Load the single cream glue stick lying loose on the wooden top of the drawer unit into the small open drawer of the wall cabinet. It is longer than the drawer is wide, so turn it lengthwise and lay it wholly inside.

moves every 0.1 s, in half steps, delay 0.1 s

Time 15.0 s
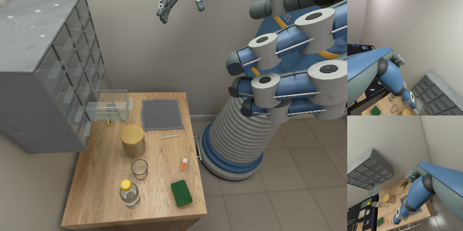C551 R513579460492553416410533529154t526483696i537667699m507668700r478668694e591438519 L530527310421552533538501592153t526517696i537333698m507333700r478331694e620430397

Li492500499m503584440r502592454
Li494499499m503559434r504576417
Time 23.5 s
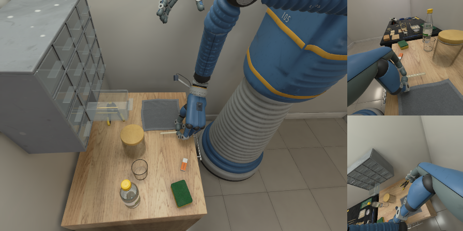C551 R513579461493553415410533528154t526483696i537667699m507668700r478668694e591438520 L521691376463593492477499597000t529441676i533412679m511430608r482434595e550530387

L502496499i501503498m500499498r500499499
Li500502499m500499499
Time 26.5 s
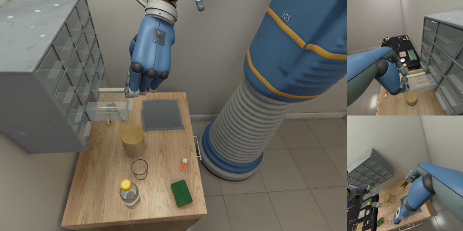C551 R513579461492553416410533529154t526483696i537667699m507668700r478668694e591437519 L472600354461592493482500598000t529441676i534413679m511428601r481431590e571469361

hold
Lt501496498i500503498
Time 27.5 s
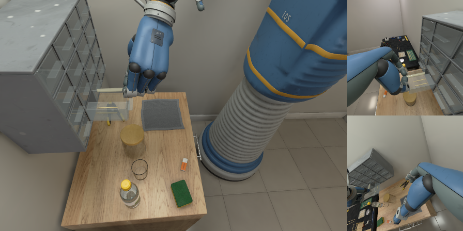C551 R513579461492553416410533529154t526483696i537667699m507668700r478668694e591437519 L471600355460591493483501599000t530441676i533412679m511429606r482433595e571469362

L497502499503500496500i500502499m500500502r500500501
L490506498503500492500r500501502
L483510497503500488500m500500502
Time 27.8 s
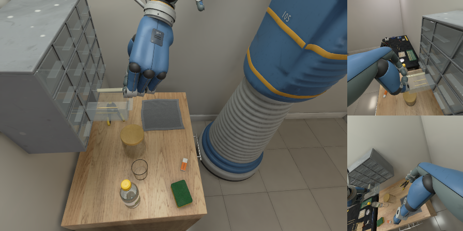C551 R513579461492553416410533529154t526483696i537667699m507668700r478668694e591437519 L471600355460591493483500599000t530441676i533412679m511429607r482433595e570470362

L478514495503500483500
L476516496503500483500i500501499m500500502r500500501
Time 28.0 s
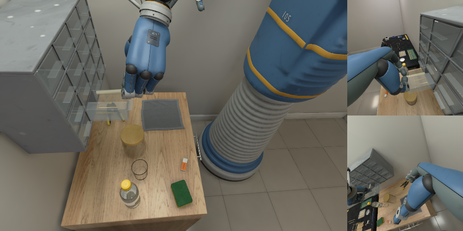C551 R513579461492553416410533529154t526483696i537667699m507668700r478668694e591437519 L469602354465594494483500599000t530441676i533412679m511429608r482434596e568474361

L476518496503500483500r500500502
L479518497503502488500t500499499m500500503r500500503
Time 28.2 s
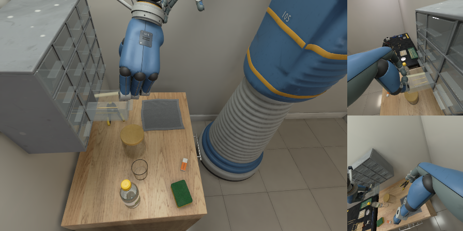C551 R513579461492553416410533529154t526483696i537667699m507668700r478668694e591437519 L467604354470595495483500598000t530441676i533412679m511429609r482434597e566476360

L479518497504502489500i500501500
L483518497503502492500t500499500m499500503r500501502
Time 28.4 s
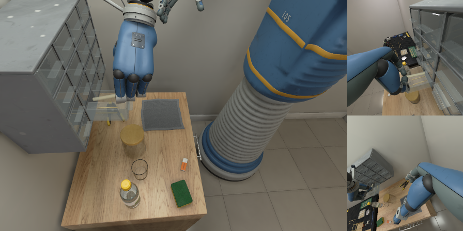C551 R513579461492553416410533529154t526483696i537667699m507668700r478668694e591437519 L465606353476597496483500598000t530441676i533412678m511430610r482434599e564481360

L486518498502500495500m499500503r500501502
L490514498501500497500
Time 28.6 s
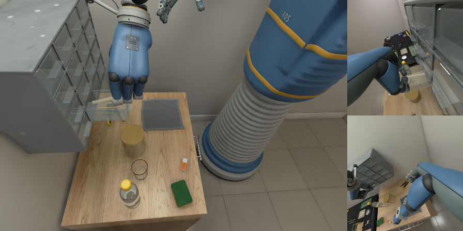C551 R513579461492553416410533529154t526483696i537667699m507668700r478668694e591437519 L463608353480598497483500599000t530441676i533412679m511430612r482434600e562485360

L494508501m500500502r500500502
L498502501
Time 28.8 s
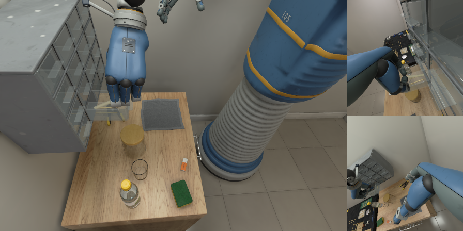C551 R513579461492553416410533529154t526483696i537667699m507668700r478668694e591437519 L462610353482598497483499598000t530441676i533412679m511430614r482435601e561488360

hold
Lm500500501r500500501
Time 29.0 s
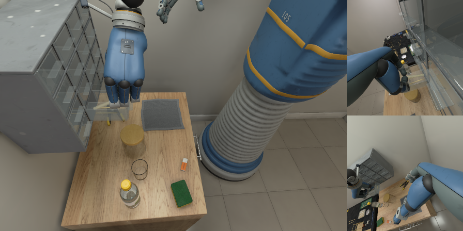C551 R513579461492553416410533529154t526483696i537667699m507668700r478668694e591437519 L461611353482598497483499599000t530441676i533412679m511430615r482435602e560488361

hold
hold
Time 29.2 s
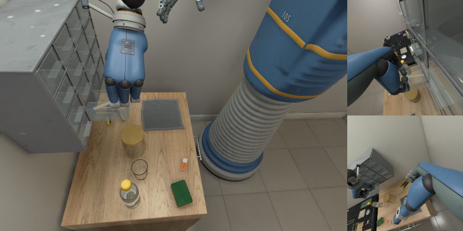C551 R513579461492553416410533529154t526483696i537667699m507668700r478668694e591437519 L461611353481598497483499599000t530441676i533412679m511430615r482435603e560488361

Lm500500501
hold
L504494498
hold
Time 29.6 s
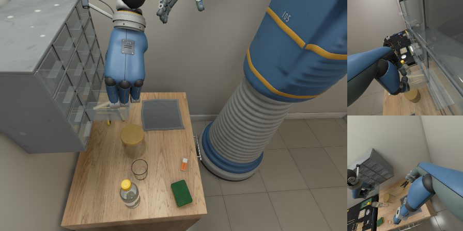C551 R513579461492553416410533529154t526483696i537667699m507668700r478668694e591437519 L461611353481598497483499599000t530441676i533412679m511430616r482435603e560488361

hold
hold
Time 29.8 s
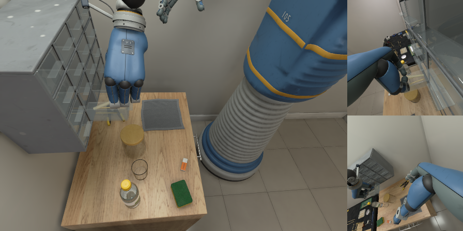C551 R513579461492553416410533529154t526483696i537667699m507668700r478668694e591437519 L461610353481598497483499599000t530441676i533412679m511431616r482435603e560488360

Lt500500499
Lt500500499i500501500
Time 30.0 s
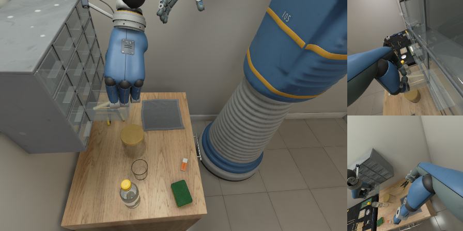C551 R513579461492553416410533529154t526483696i537667699m507668700r478668694e591437519 L461610353481598497483499599000t530441676i533412679m511431616r482435603e560488360

Lt500501500i500499500
Lt500502501i500497500
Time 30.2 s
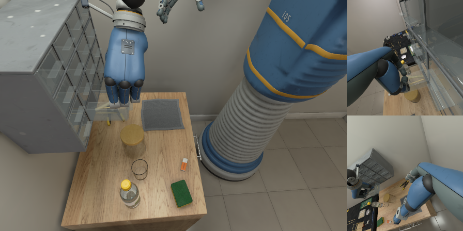C551 R513579461492553416410533529154t526483696i537667699m507668700r478668694e591437519 L461610353481598497483499599000t530441676i533411679m511430616r482435603e560488360

Lt500504501i499496500
Lt500504500i499494500m500500502r500500502
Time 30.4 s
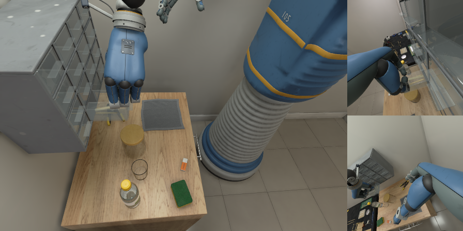C551 R513579461492553416410533529154t526483696i537667699m507668700r478668694e591437519 L461610353481598497483499599000t529442676i533410679m511430616r482435603e560488360

Lm500500503
Lr500500502
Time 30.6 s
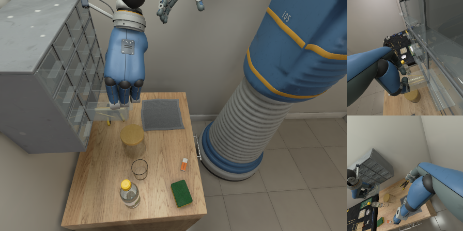C551 R513579461492553416410533529154t526483696i537667699m507668700r478668694e591437519 L461610353481598497483499599001t529445676i532405679m511430618r482435605e560488360

Lr500500502
Lm500500501
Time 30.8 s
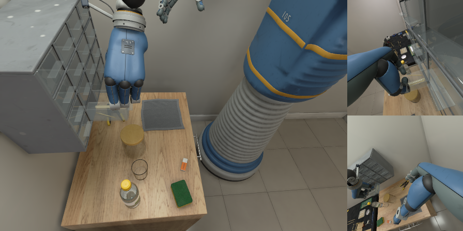C551 R513579461492553416410533529154t526483696i537667699m507668700r478668694e591437519 L461610353481598497483499599002t529446676i532405679m511430619r482435606e560488360

L505494502t500502500i500497499
L514478502498500505500
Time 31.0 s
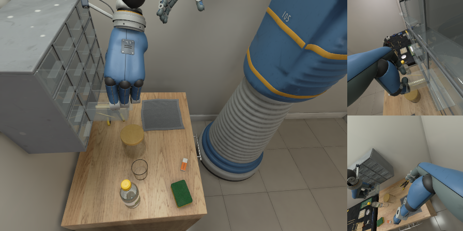C551 R513579461492553416410533529154t526483696i537667699m507668700r478668694e591437519 L461610353481598497483499599002t529446676i532405679m511430619r482435606e560488360

L529460504496500515500t500503500i499496500
L554444507494498525500e538426504
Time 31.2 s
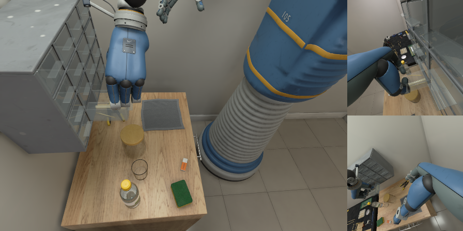C551 R513579461493553415410533528154t526483696i537667699m507668700r478668694e591437519 L463608353477597496483500599006t529448676i532402678m511430619r482435606e563483360

L580438510494498529500t500504500i499497500e551410509
L601442511492498530500t500512502i499489500e558406514
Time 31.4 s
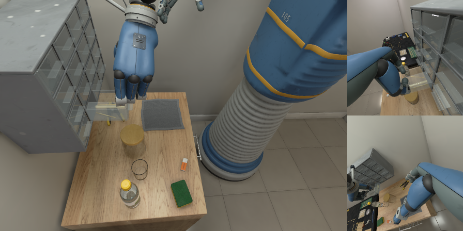C551 R513579460493553415410533528154t526483696i537667699m507668700r478668694e591437519 L467604353470595495483500599007t529449676i532400679m511430619r482435606e565478360

L612450510494498529500t499516506i497484506e557416521
L609462509495498527500t498513507i497488506e549432527
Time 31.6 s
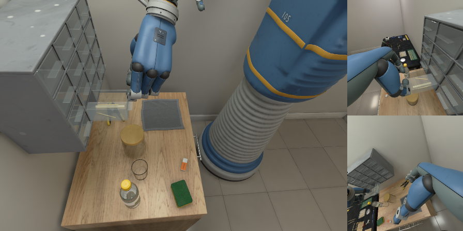C551 R514578461493553415410533528154t526483696i537667699m507668700r478668694e591437520 L476598354459591493483500599018t529456677i531393679m511430619r482435606e572467361

L597472508495498522500i498494505e538450528
L583480506495498518500
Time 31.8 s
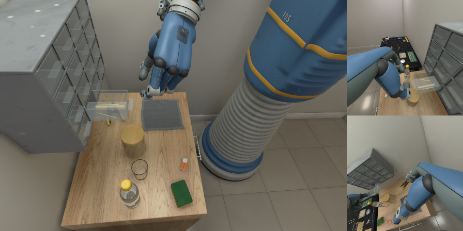C551 R514578461493553415410533528154t526483696i537667699m507668700r478668694e591437520 L488594355448585492483499599032t527466683i529384685m511430619r482435606e581456365

L568484507495496513500t499501501
L542490504496496506500t500501500
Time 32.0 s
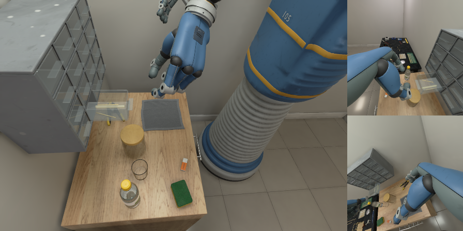C551 R513579461493553415410533528154t526483696i537667699m507668700r478668694e591437520 L495592356443581491483499599033t527466684i529384685m511430619r482435606e584452367

L519494502t501500500
hold
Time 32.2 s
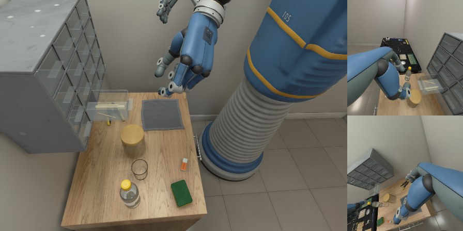C551 R513579461493553415410533528154t526483696i537667699m507668700r478668694e591437519 L497592356442580490482500598033t528466684i529384685m511430619r482435606e585451368

hold
hold
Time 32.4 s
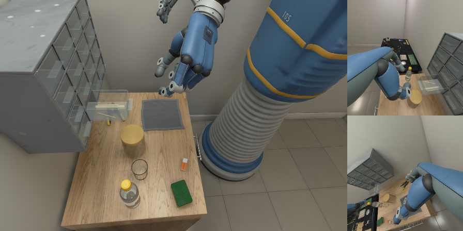C551 R513579461492553416410533529154t526483696i537667699m507668700r478668694e591437519 L497592356442581489482500598033t528466684i529384685m511430619r482435606e585452368

L503496501500500500500
hold
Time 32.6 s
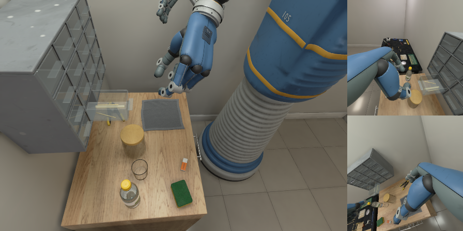C551 R513579461492553416410533529154t526483696i537667699m507668700r478668694e591437519 L496592356443581489482500598033t528466684i529384685m511430619r482435606e585452368

L503496501
hold
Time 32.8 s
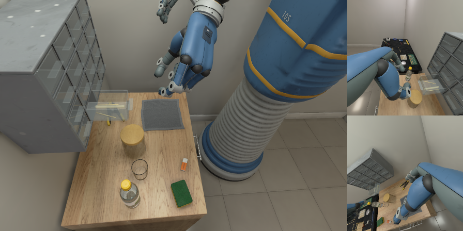C551 R513579461492553416410533529154t526483696i537667699m507668700r478668694e591437519 L497592356443581489482500598033t528466684i529384685m511430619r482435606e585452368

hold
hold
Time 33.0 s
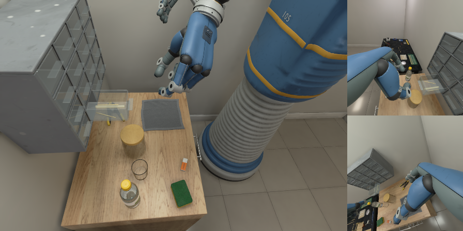C551 R513579461492553416410533529154t526483696i537667699m507668700r478668694e591437519 L497592356443581489482500598033t528466684i529384685m511430619r482435606e585452368

hold
hold
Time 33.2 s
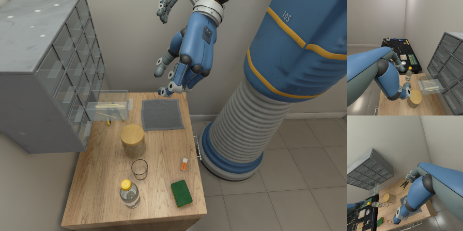C551 R513579461492553416410533529154t526483696i537667699m507668700r478668694e591437519 L496592356443581489482500598033t528466684i529384685m511430619r482435606e585452368

hold
hold
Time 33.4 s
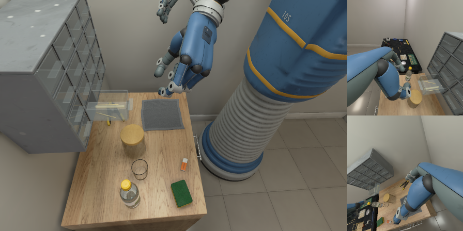C551 R513579461492553416410533529154t526483696i537667699m507668700r478668694e591437519 L497592356443581489482500598033t528466684i529384685m511430619r482435606e585452368

hold
hold
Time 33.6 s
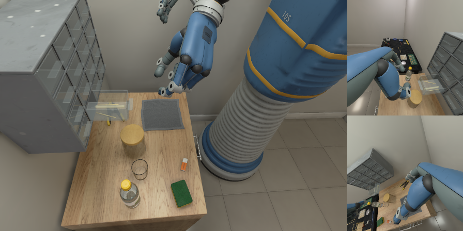C551 R513579461492553416410533529154t526483696i537667699m507668700r478668694e591437519 L497592356443581489482500598033t528466684i529384685m511430619r482435606e585452368

hold
hold
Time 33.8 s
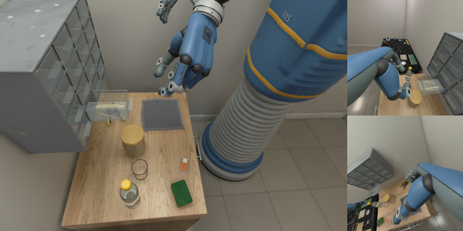C551 R513579461492553416410533529154t526483696i537667699m507668700r478668694e591437519 L497592356443581489482500598033t528466684i529384685m511430619r482435606e585452368

done
